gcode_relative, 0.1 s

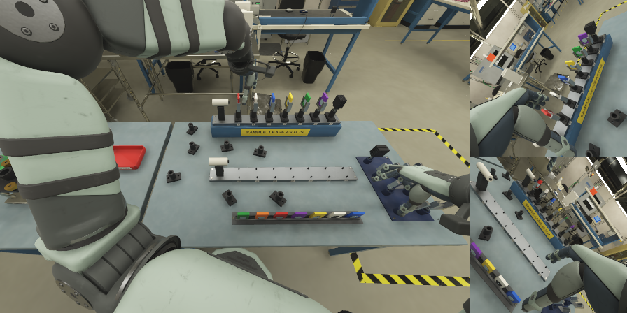R 390 -268 245, -1 0 -100, 91 41 0, 75, tips 13 -6 105, 20 81 107, 5 84 105, -8 34 55. L 584 145 304, 0 0 -100, -100 0 0, 81, tips 13 10 103, 18 -89 104, 3 -89 105, -11 -90 102. Base. Head 20 54. Camera 123 25 598, 56 20 -81, 34 -94 0

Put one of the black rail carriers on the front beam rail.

T1 G91 G1 X0.3 Y18.1 Z-13.5 A0.0 B0.0 C3.2 S75.6
T2 G91 G1 X0.1 Y23.0 Z2.0
